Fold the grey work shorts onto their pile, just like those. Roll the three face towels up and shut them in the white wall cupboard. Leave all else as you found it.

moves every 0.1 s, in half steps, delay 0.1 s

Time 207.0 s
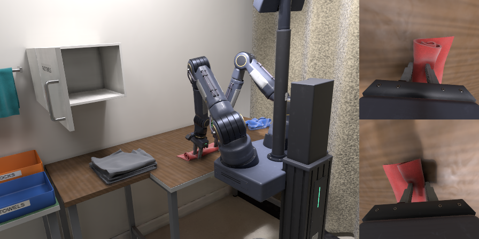C517 R546667637484596522555527421032e577536611 L513667614485596522445473579029e529537576

R503500497510500506500 L503500495508500506496
R501500498505500503496
R499500498500500500500 L502500499500500500496
R502500501500500500496
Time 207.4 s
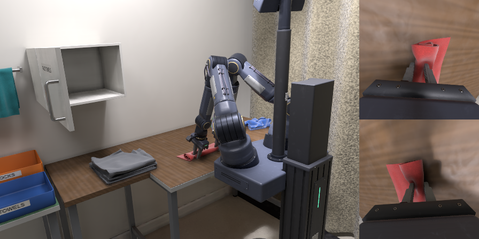C517 R546667636481595526554532422025e566538594 L512667613482595527445468577023e541537579

L508502500500502500496
R502500501500500500496
L508504498498502501496
R502502499500500500496 L502498499500500500500
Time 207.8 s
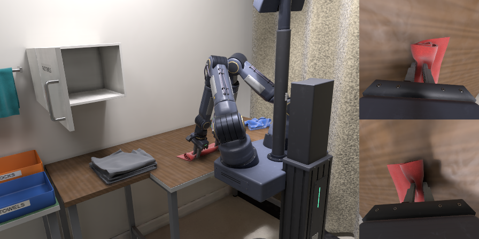C517 R546666636481595526554532422019e567538595 L513667614482595527445468577016e541537579

L496496499502498499496
R504502499500500500496
L501502498500500500497
R502504499499500498496
